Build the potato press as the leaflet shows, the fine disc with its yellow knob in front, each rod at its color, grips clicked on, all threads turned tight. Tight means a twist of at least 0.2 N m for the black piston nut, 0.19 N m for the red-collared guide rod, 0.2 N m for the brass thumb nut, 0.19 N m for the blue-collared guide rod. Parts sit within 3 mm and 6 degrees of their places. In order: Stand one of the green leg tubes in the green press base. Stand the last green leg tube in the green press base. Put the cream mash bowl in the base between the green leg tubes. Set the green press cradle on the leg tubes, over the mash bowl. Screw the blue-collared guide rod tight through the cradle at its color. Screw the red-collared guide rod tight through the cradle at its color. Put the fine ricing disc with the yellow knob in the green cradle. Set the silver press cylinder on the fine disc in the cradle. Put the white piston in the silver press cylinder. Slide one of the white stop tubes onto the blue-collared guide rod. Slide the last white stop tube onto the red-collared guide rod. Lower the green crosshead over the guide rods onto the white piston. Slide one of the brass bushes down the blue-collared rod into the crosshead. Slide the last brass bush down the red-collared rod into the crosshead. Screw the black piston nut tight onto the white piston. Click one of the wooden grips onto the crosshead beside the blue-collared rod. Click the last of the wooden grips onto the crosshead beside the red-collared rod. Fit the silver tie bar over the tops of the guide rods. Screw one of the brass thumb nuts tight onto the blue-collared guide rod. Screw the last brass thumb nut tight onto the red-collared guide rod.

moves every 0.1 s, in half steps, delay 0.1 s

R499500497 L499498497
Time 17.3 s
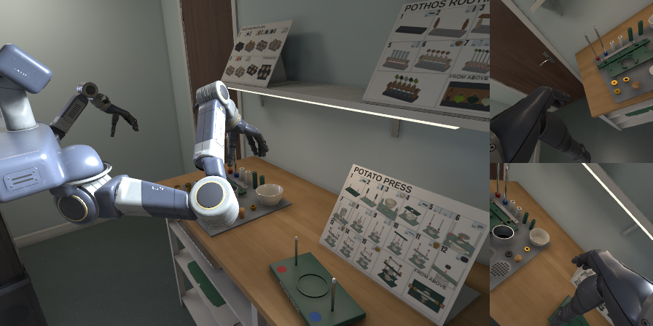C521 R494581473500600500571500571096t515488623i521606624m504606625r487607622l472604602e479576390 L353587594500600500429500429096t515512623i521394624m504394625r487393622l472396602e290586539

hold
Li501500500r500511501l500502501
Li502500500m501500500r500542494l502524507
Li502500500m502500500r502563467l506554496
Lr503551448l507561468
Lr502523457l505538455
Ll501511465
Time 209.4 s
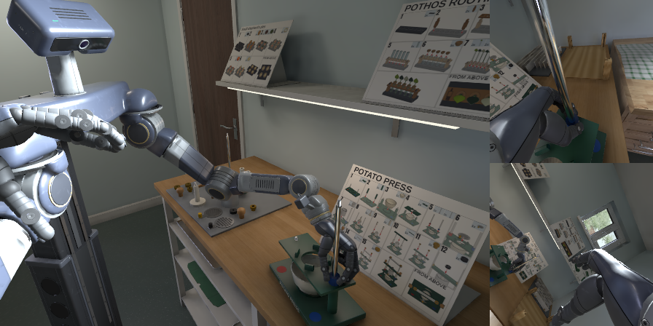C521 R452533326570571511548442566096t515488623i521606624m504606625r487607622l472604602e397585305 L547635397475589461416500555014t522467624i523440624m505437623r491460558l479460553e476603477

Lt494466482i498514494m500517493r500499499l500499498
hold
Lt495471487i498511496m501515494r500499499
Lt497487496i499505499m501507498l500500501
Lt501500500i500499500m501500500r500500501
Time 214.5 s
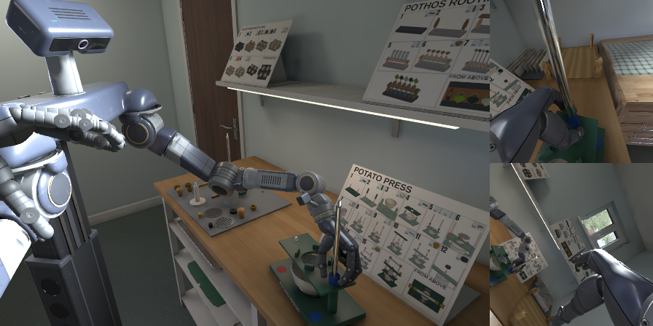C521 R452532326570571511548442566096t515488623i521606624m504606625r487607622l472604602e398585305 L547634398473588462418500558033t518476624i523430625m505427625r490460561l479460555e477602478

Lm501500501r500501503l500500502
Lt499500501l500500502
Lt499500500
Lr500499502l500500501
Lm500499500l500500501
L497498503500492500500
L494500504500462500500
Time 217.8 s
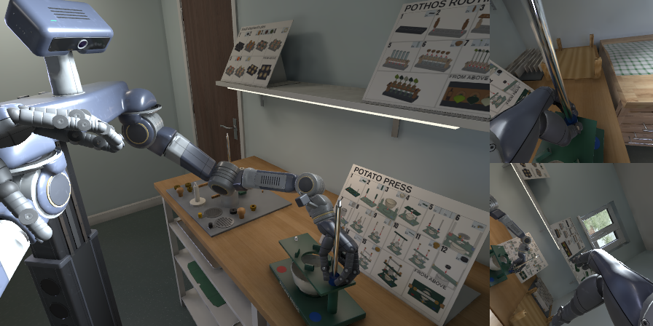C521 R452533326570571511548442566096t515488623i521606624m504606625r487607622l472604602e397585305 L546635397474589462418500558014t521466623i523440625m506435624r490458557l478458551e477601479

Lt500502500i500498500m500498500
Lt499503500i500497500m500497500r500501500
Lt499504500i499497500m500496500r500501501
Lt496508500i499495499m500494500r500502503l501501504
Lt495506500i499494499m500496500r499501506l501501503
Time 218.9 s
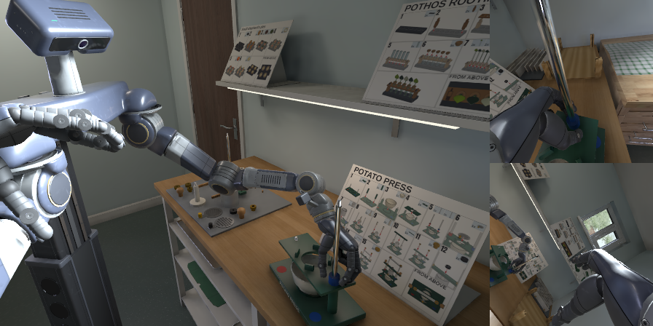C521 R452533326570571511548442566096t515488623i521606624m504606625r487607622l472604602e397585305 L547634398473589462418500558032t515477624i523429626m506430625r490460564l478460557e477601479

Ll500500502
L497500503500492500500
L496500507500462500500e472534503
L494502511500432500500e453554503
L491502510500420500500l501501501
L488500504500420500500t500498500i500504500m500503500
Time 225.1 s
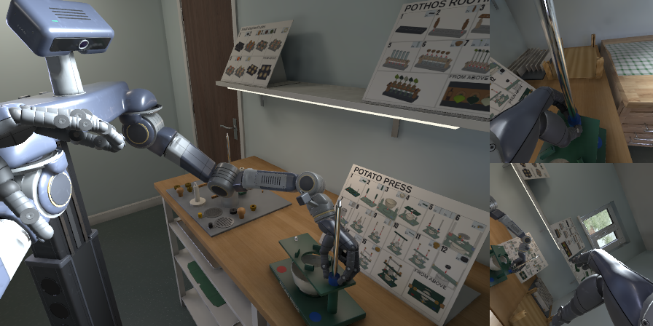C521 R452533326570571511548442566096t515488623i521606624m504606625r487607622l472604602e397585305 L547634399474589462418500557019t518470624i524435625m505437624r490458557l478459551e476602478

L497496501499502502500t499469486i498515495m500512495
Lt499488496i499506498m500505498r500499500
Lt500501500i500499500m500499500r501500500l500501500
Lt500502500i500498500m500498500
Lt500503500i500497500m500497500
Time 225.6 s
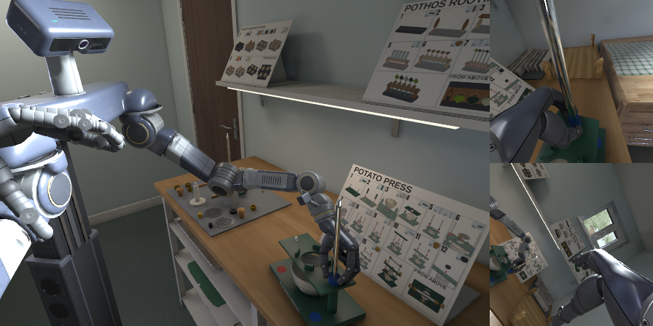C521 R452533326570571511548442566096t515488623i521606624m504606625r487607622l472604602e397585305 L547634399473588462418500557022t518472624i524434625m505435624r491458556l478459551e476602478

L497498503t500503500i500496500m500496500
Lt499505500i500496500m501495501r499501502l501501502
Lt498504500i500498500m501497501r499502506l501501505
Lr499500505
Lt498501500r500500503
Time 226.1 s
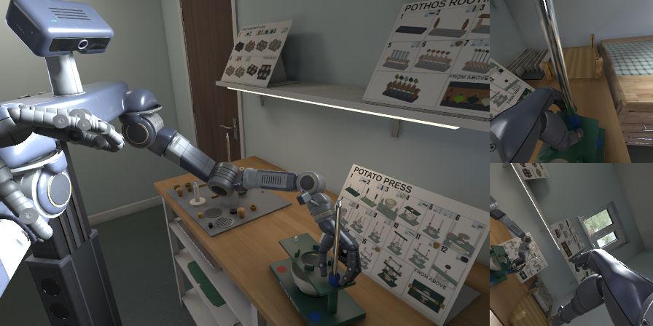C521 R452533326570571511548442566096t515488623i521606624m504606625r487607622l472604602e397585305 L547634399473588462418500558032t517477624i524430625m506430625r490460560l479460554e477602478

Lt499500500r500500502l500500502
Lr500500502
Lr500500502l500500502
Lr500500502l500500502
L501490509r500500502e506492508
L503480516501498498500
L507468536503494499500r500501501l501501501
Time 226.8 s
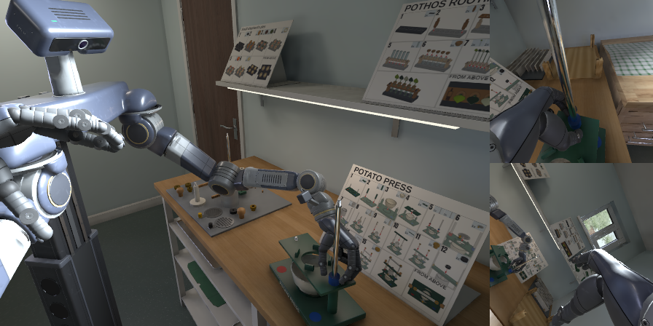C521 R452533326570571511548442566096t515488623i521606624m504606625r487607622l472604602e397585305 L548632400474589462418500557032t516477624i524430625m506430625r490459565l478460559e477601479

L509462558503488499500
L505462580503484497500
L497470598508480496500i499499500
L489476604508476496500t500495500i499501500m500502500l500500499
L483482604508476496500t499499500m501500500l500499500
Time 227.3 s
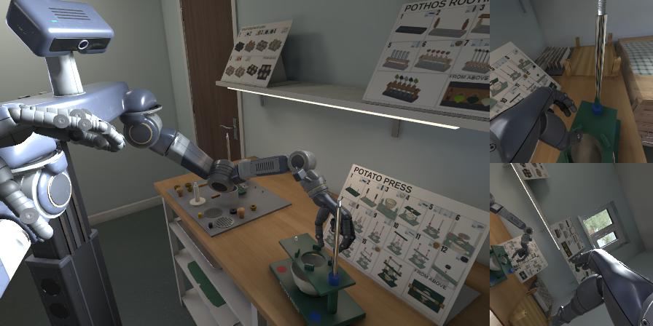C521 R452532326570571511548442566096t515488623i521606624m504606625r487607622l472604602e397585305 L549623422483591462409500542031t516476624i524430625m506430625r490460566l479461559e472605492

L478486604509478499500t500496500i500502500m500502500e462520551
L476486604509478499500t500502500i501500500m500499500l500500501e462516546
L475486603507480498500e460518539
L471488602507480498500t500502500m500499500
L468488603508478501500
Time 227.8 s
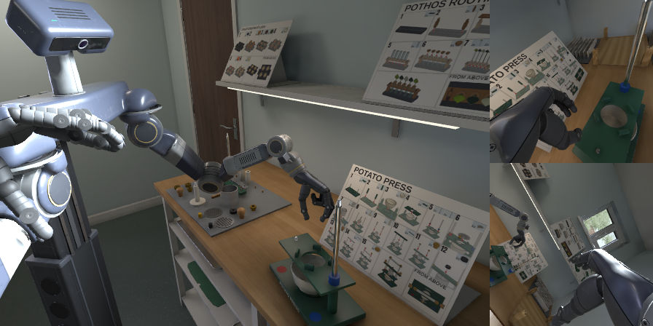C521 R452533326570571511548442566096t515488623i521606624m504606625r487607622l472604602e397585305 L544620448492594466403501524030t515476624i524431625m506430625r490460566l479461560e462610502

L468488603508480501500i499500500
L467488601506480500500
L467486601506480500500i500499500
L464486602508480501500t500495499i500502500m500502500l500500499e467506525
L464486602508480502500t500499500i500501500m500501500e469502525
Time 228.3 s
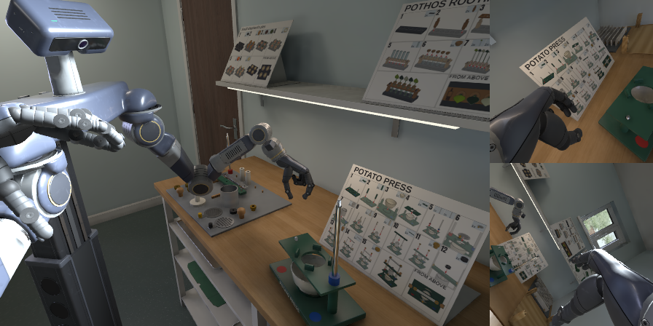C521 R452532326570571511548442566096t515488623i521606624m504606625r487607622l472604602e398585305 L534616479500596472400501502029t515475624i524430625m506431625r490460566l478461560e449615510

L463486599506480502500t500496500i500502500m500502500e468502519
L464486598506478502500t500502500i500499500m500499500e471502518
L462486597506478502500i500500501m500500501e473502518
L462484597506480502500t500502500e475500519
L461484599506480502500i500501500e477496520
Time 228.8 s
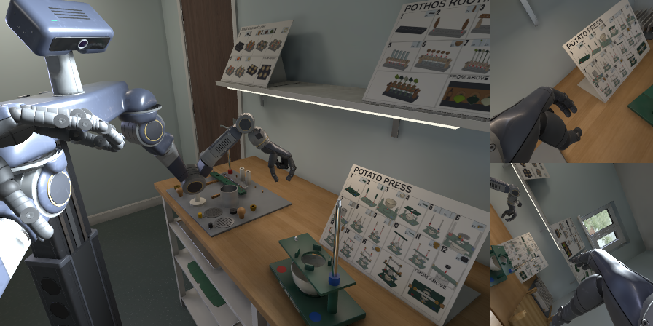C521 R452532326570571511548442566096t515488623i521606624m504606625r487607622l472604602e398585305 L525612506504597477402500481028t515475624i524431626m506431626r490460566l478461559e440616515

L461484599506480502500t500501500m500501499e479494520
L460484596506478502500t500500501m500500499e480494521
L460484596506478502500e482492523
L460484596506478502500t500499500
L460484596506478502500
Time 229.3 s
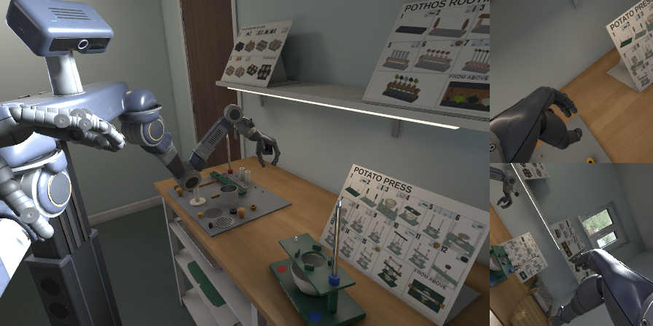C521 R452532327570571511548442566096t515488623i521606624m504606625r487607622l472604602e398585305 L514608534507598484408500461028t515475625i524432625m506432625r490460566l478461559e435614521

L459484598506478502500
L457484598505480504500
L458484596503478503500
L458482596504478501500e484476529
L458484596505478504500t500496500i500502500m500502500e484474530
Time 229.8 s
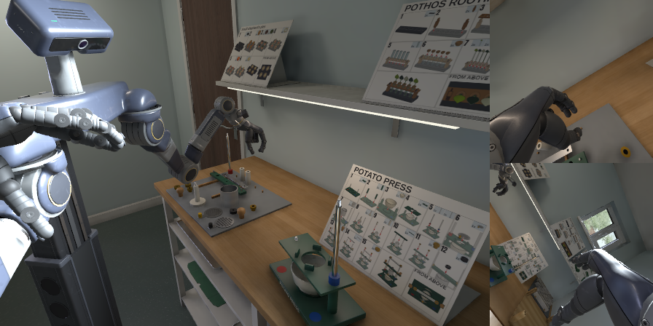C521 R452532327570571511548442566096t515488623i521606624m504606625r487607622l472604602e398585305 L504604558507599488417499444027t515474624i524432625m506432625r490460566l478461559e432611526

L458484596505478504500t500499500i500501500m500501500e486474529
L458484596506478502500
L458486596505476504500t500502500
L456486595503476503500
L457486593503478503500
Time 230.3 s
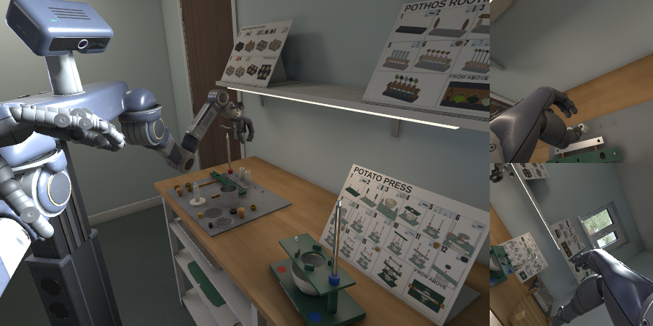C521 R452532327570571511548442566096t515488623i521606624m504606625r487607622l472604602e398585305 L493600585506600493431499428025t515473624i524433625m506433625r490460566l478461559e428603534

L456488595505478504500
L458490596505478504500e489462528
L456492595505478504500
L454494594505476504500
L454498594503476503500
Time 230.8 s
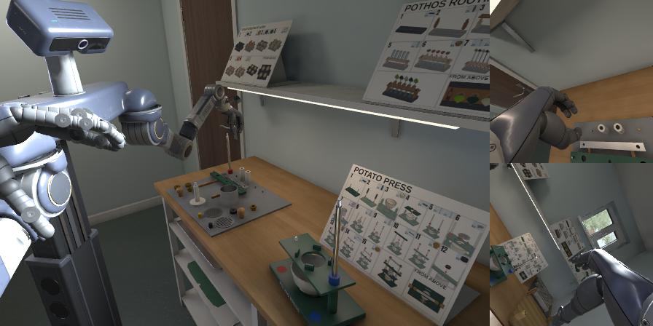C521 R452532327570571511548442566096t515488623i521606624m504606625r487607622l472604602e398585305 L480598615503600497450499414026t515474624i524433625m506433625r490460566l478461559e427590543

L455504593503478503500
L460510584505480504500
L464514570505482504500
L474514548503488503500
L485510527502494501500
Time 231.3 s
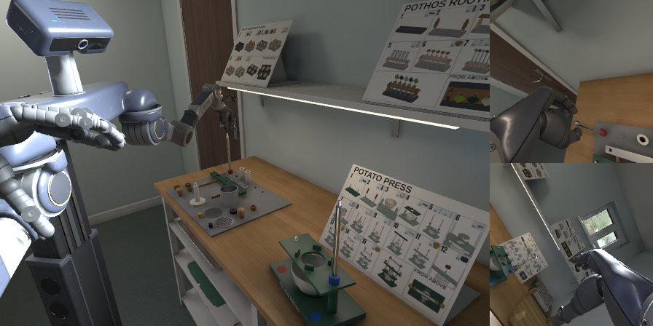C521 R452532327570571511548442566096t515488623i521606624m504606625r487607622l472604602e398585305 L470601636499600499465499406026t515474624i524433625m506433625r490460566l478461559e428578548

L494504511
L497500501502498501500
L498498499
hold
L498500499
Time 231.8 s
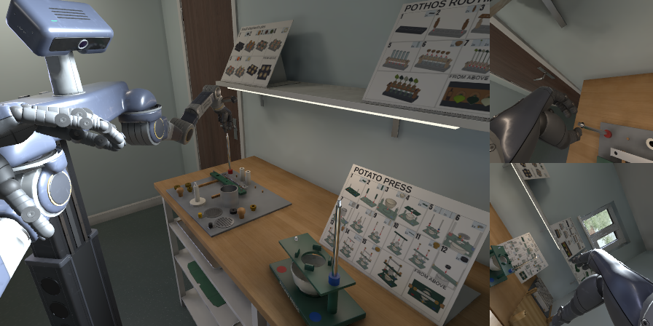C521 R452532327570571511548442566096t515488623i521606624m504606625r487607622l472604602e398585305 L469602638499600500467499406026t515474624i524433625m506433625r490460566l478461559e428578548

L497508497
L497520495501500498500
L496542494
L496558494
L497560497
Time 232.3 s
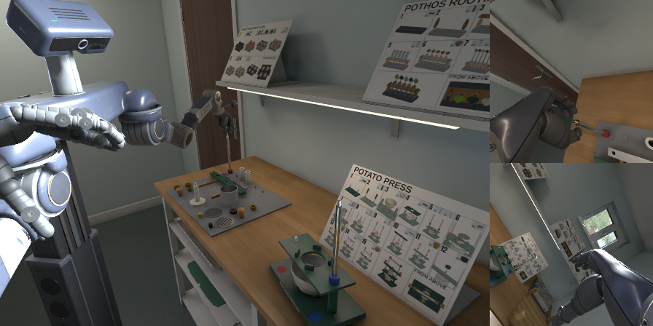C521 R452532327570571511548442566096t515488623i521606624m504606625r487607622l472604602e398585305 L469611637500600500467500406026t515474624i524433625m506433625r490460566l478461559e427584546

L498552499
L498540499
L498530499
L499522497
L499516497
